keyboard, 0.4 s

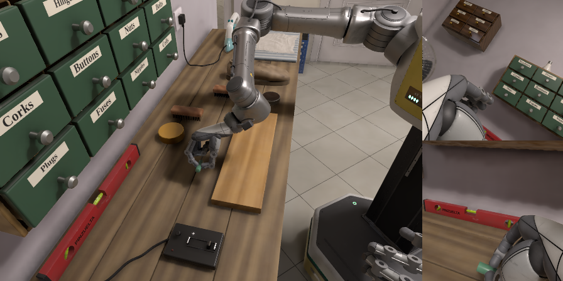R -68 599 568, -27 84 -47, -96 -18 23, 0, tips 18 40 122, 19 62 123, 7 49 68, -11 47 60. L 254 412 219, -60 18 78, 78 37 51, 104, tips 9 10 133, 25 -112 135, 7 -113 135, -11 -113 131. Camera 661, -4 66 75, 100 6 0

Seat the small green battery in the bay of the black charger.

R> d3 r5 s51 k1 q16 j3 index 1 -1 -1
